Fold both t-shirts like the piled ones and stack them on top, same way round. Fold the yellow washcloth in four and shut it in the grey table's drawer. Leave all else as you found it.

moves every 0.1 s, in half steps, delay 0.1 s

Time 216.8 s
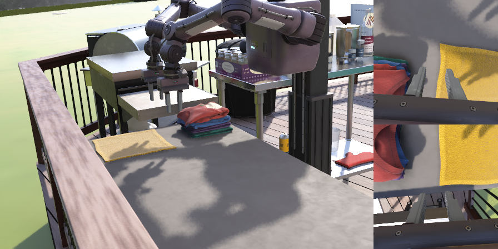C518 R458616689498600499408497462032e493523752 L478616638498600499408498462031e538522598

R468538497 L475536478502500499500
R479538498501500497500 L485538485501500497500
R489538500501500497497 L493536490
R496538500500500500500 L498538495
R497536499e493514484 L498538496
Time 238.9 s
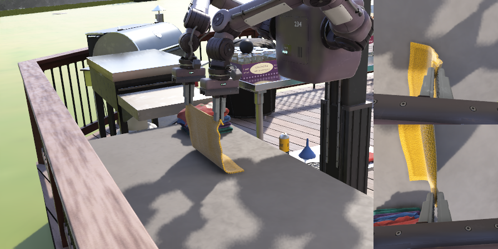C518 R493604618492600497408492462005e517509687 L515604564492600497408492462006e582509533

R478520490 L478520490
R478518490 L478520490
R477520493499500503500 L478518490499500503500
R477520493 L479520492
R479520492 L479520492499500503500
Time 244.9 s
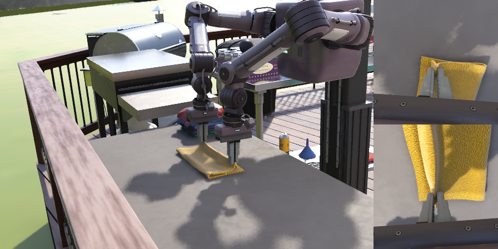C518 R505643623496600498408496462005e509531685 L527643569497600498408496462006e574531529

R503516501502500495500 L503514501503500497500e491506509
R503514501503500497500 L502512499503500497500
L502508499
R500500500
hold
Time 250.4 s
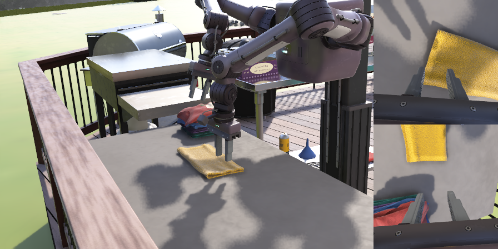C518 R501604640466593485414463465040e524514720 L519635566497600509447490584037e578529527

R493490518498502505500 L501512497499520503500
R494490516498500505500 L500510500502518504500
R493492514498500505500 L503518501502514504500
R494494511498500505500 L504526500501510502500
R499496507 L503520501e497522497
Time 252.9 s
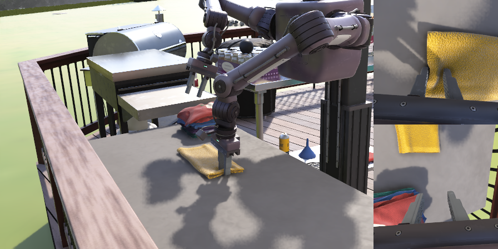C518 R499601645461591484416458466040e527517727 L519648567494599514462485591019e577537525

L502500504508500503495
L500500504508500503500
L500500504511500504495
L500500504511500506500
L500500504511500506500
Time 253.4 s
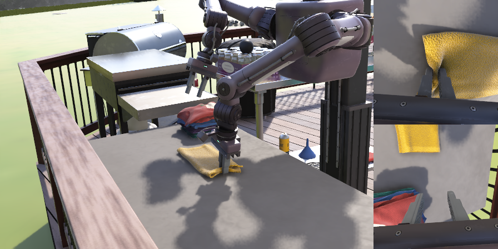C518 R499601645461591484416458466040e527517727 L519648568491597523463475589011e581539522

hold
hold
hold
L503500501500500500497
L503500501500500500497
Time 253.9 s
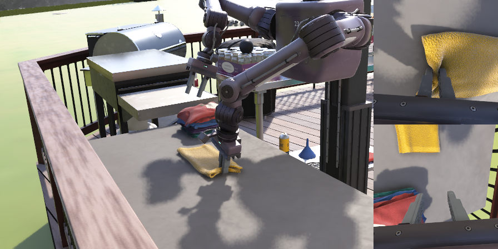C518 R499601645461591484416458466040e527517727 L518647569490596526463472589011e582539521

L503500501500500500497
L503500501500500500497
L503500501500500500497
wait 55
L501494502497500499500
L501486502495500498500
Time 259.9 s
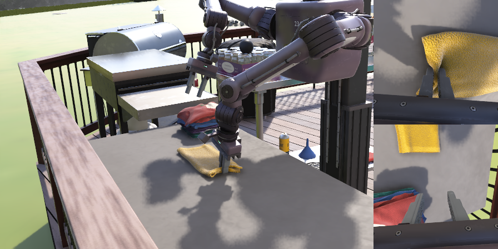C518 R499601645461591484416458466040e527517727 L519647569490596526463472589008e582539521

L500480504495500498500
L500478504492500497500
L500476504490500498500
L501476506489500496500
L499476507489500496500
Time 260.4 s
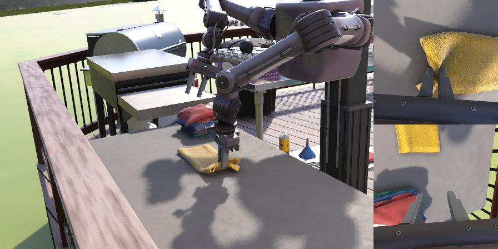C518 R499601645461591484416458466040e527517727 L518642570492598519462480590008e579535524

L497476508489500496500
L498480510489500494500
L498480510489500496500
L498482510489500496500
L499484512489500496500e474486531
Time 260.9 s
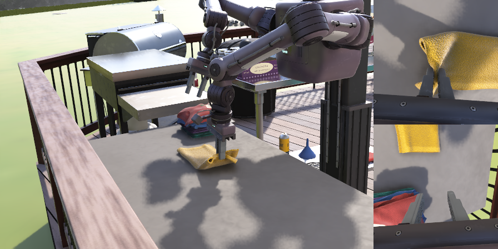C518 R498601645461591484416458466040e527517727 L517636572496600509462490592008e573531530

L497486512491500495500e476486530
L498488510492500497500e478490529
L499490507492500497500
L501492506495500498500
hold
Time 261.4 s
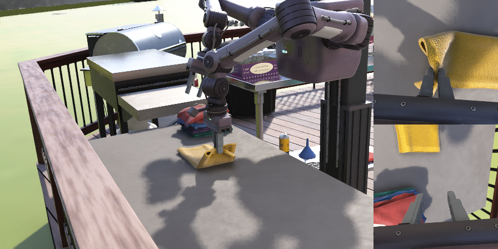C518 R499602645461591484416458466040e527517727 L516633575500600501462499592008e569527536

hold
hold
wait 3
L501500497
hold
hold
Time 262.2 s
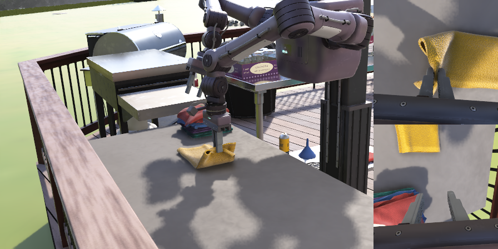C518 R499601645461591484416458466040e527517727 L515633576500600501462499592008e569527537

hold
hold
B500495500
B500484500
L502498504 B500471500
L500496509497500499500 B500460500
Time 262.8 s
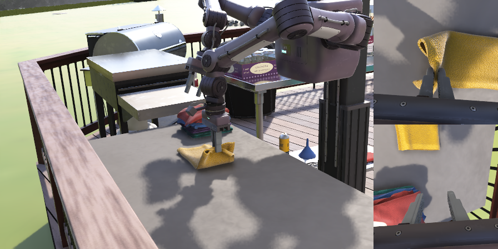C518 R497601650461591484416458465040e524517733 L514633580500600501462499592008e566528542

B500452500
B501449500
B501452500
B500459500
B500470500
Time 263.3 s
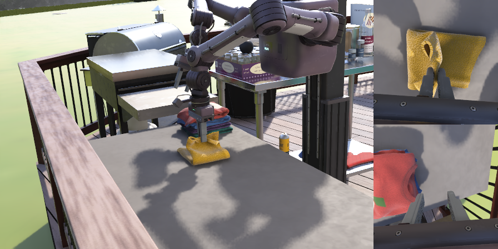C518 R485602676461591483416458466040e514517757 L502633607501600500462501592008e556527567

B500483500
hold
hold
hold
hold
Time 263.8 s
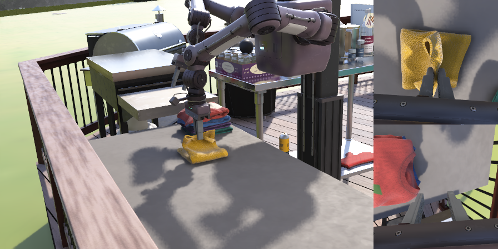C518 R485601678461591484416458465040e512517760 L502633609500600500461500592008e554527570

hold
hold
hold
hold
hold
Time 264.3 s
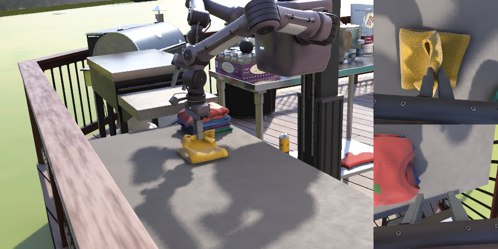C518 R484602679461591484416458466040e513517761 L501633610501600500462500592008e554527571

L501500502497500499500
L501502506493500499500
L500504509489500496500
L500504509489500496500
L500506509488500497500
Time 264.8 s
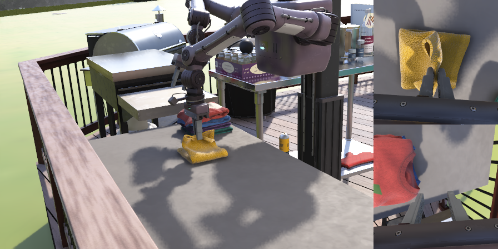C518 R484602679461591484416458466040e513517761 L501634611503600494462507592008e550528576

L499508507487500495500
L499510507484500494500
L500510509484500494500
L500510509484500494500
L500512509484502494500
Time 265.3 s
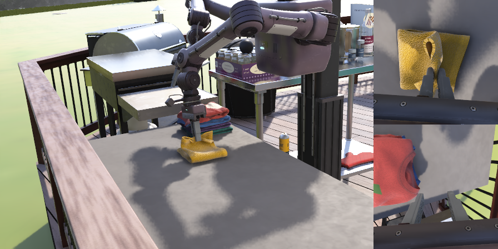C518 R484602679461591484416458466040e513517761 L500637614509597479463523590008e543530589

L499512507484502494500
L501512506484500494500
L501514506485500496500
L500514504485500496500
L501514502487500495500
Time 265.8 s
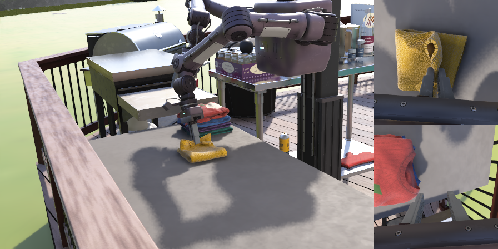C518 R484602679461591484416458466040e513517761 L499641616514593465465538586007e538535603

L502512504489500496500
L502510504490500498500
L501508502492500497500
hold
hold
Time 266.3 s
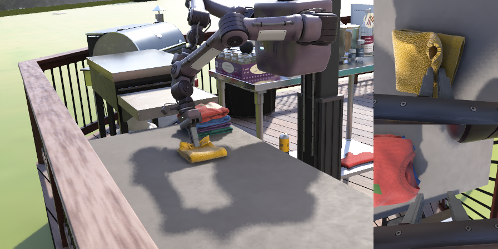C518 R484602679461591484416458466040e512517761 L498644617517589458466545582007e537540612

hold
L504500498
hold
hold
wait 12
L504498498501500502507
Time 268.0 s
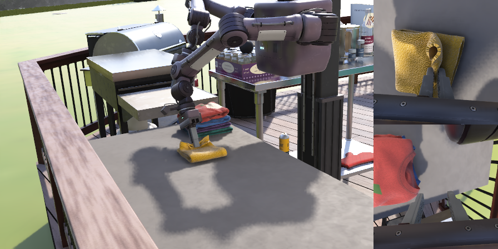C518 R484602679461591484416458466040e512517761 L498644617517589458466545582007e537540612

L506496499503500503516
L504496500511500504500
L501496502516500506523
L500498504518500507500
L500500509521500508500
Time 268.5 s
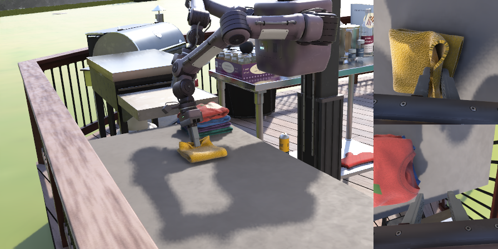C518 R484602679461591484416458466040e512517761 L498643618513594468464535587030e538537603

L496500515522500510500
L494500520524500509500
L493500525524500509500
L492502527522500510500
L491498528519500509500
